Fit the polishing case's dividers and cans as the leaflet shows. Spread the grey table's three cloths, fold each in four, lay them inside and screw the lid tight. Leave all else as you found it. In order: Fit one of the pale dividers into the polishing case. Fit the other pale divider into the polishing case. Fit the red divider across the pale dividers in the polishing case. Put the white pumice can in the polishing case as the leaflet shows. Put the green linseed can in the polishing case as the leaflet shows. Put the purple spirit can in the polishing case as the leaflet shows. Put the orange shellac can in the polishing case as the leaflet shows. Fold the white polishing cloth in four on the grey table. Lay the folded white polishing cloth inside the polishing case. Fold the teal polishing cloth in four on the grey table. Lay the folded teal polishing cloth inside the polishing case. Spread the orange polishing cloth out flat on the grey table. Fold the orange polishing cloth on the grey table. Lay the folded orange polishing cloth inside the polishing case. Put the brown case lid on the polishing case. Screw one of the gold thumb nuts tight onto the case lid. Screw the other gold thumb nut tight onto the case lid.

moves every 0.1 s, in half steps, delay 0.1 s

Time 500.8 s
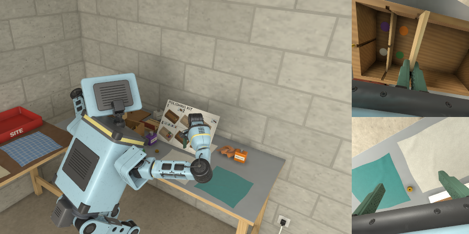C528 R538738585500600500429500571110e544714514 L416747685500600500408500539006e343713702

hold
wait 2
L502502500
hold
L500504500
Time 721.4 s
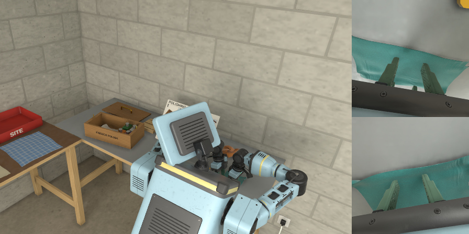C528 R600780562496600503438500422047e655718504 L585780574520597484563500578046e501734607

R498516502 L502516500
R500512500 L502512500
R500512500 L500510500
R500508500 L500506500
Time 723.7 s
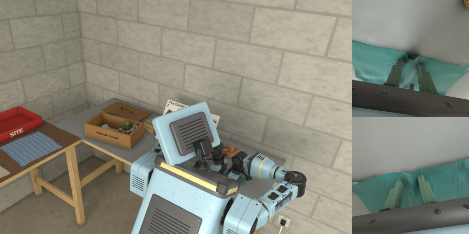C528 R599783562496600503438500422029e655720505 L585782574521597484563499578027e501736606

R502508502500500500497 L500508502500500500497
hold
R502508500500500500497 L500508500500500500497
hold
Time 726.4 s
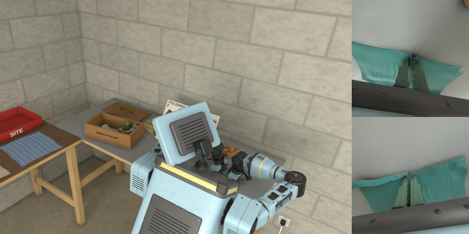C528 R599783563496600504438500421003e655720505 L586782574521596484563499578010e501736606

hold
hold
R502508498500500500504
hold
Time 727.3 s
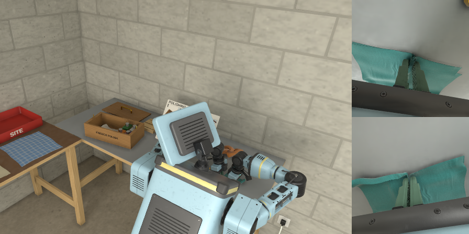C528 R600782563495600504438500422002e655720505 L586782574520597484563500578010e501736606

R502478498e498482498 L500480500e502496500
R500472500 L500474500e498482502
R500466500 L498470500
R500462500 L500464500
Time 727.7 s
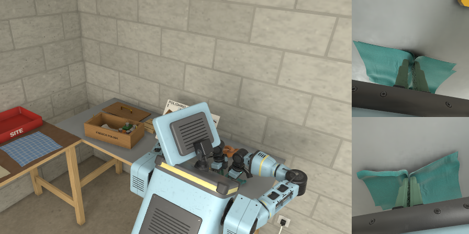C528 R600776562495600504438500422002e655716504 L586777574520597484563500578010e501732607

R500460500 L500460500
R500456500 L500456498
R498452498 L498452498
R500450500 L498452500
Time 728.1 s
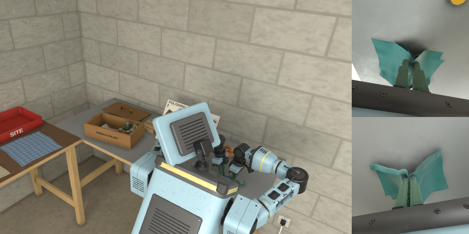C528 R600767562495600504438500422002e655712503 L585767573520597484563500578010e502728606

R500452500e494472496 L500452500
R498452498e492468496 L500450500
R498450498 L498448498
R498448498 L498448496e502468496
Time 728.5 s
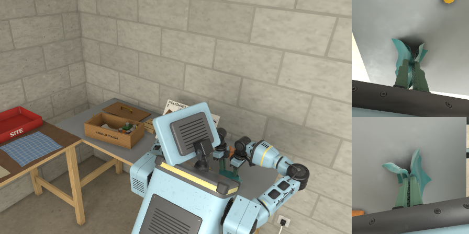C528 R599756562496600504438500422002e653706502 L585756573520597484562500578010e503722606

R496446496 L496446494e502466496
R494444494e494482498 L494444494e500468494
R494442492500498500500e490474496 L492442492e500468494
R492442490e488468494 L492440490498498500500e502468492
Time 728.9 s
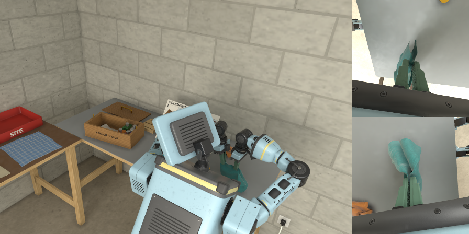C528 R598743561495600503438500421002e652700501 L584744572520597484562500578010e503715604

R492436490e486466494 L492436490e502464492
R492438490e486470496 L492440490
R492440490500498500500e486470496 L490440490500498500500
R492442490 L490440490
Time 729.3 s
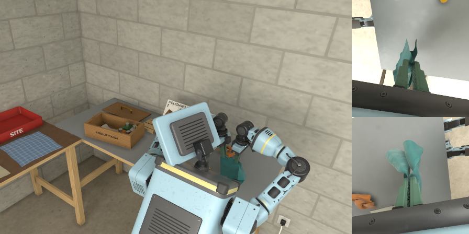C528 R597729559495600504439500421002e649693500 L582730570520597484561500579010e504707602

R494446492 L492446490
R494456494 L494456492
R496470496500498500500 L496468494
R498482496 L498482498
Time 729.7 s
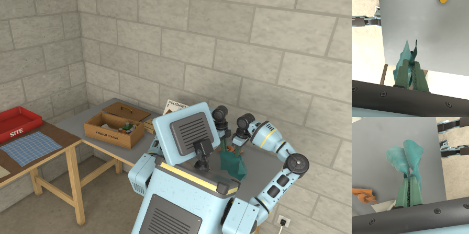C528 R595719557495600504440500420002e646689499 L581719568520597484561500579010e505702600

R500490498 L500492500
hold
hold
hold
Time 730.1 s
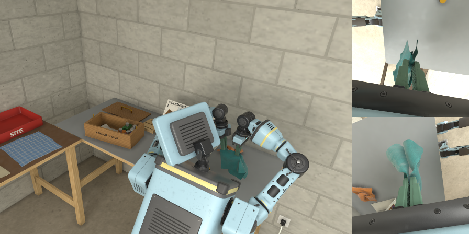C528 R595718557495600504440500420002e646689499 L581719568520597484561500579010e505701600

hold
hold
hold
hold
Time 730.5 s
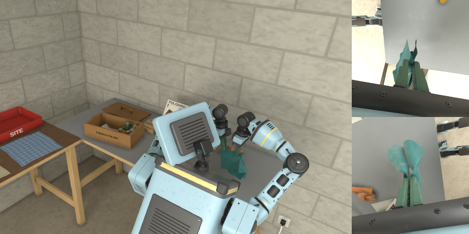C528 R595718557495600504440500420002e646689499 L581719568520597484561500579010e505701600

hold
hold
hold
hold
R500500500500500500510
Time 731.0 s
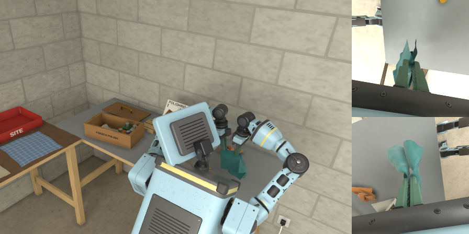C528 R595718557495600504440500420002e646689499 L581719568520597484561500579010e505701600

R500500500500500500505
R500500500500500500509
hold
hold
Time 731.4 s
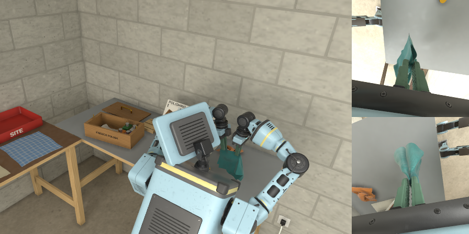C528 R595718557495600504440500420013e646689499 L581719568520597484561500579010e505701600

hold
R500500500500500500514
hold
R500500500500500500511
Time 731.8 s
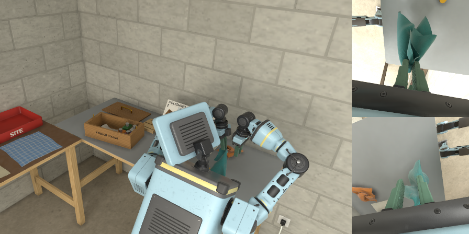C528 R595718557495600504440500420027e646689499 L581719568520597484561500579010e505701600

R506500496
R514500490500498502506
R530502483502494504500
R547502473504492506504e537516457
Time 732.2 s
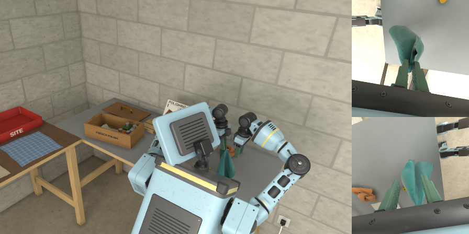C528 R599718555494600504442500419043e649690497 L581719568520597484561500579010e505701600

R559502466506492508500e546522441
R565502462506490510500e548530435
R563504468506488510500
R555504479506488508500 L500498500
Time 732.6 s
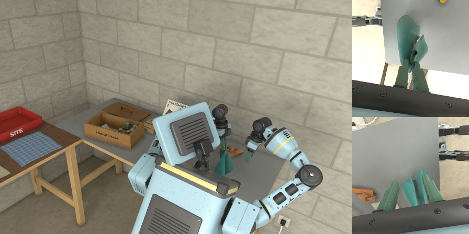C528 R612719547486599508448500415047e659696484 L581719568520597484561500579010e505701600

R542508497504488508500 L498498502502506500500
R530508513504488510503 L498496504504514502500
R521510523504490510500 L498496504504522502500
R519512527504490510500 L498494504504528502500e506490494
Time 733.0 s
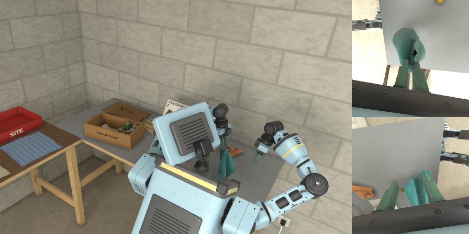C528 R620721549478597510456499410050e662702481 L580718568518597484568499573010e506701600

R515510528504490510500 L498492506506530504500e500478490
R515510530504490510500 L496492508508532504500e502480490
R515510528504490508500 L496492508506534504500e504482490
R515512528504490508500 L498492508506534504500e502478488
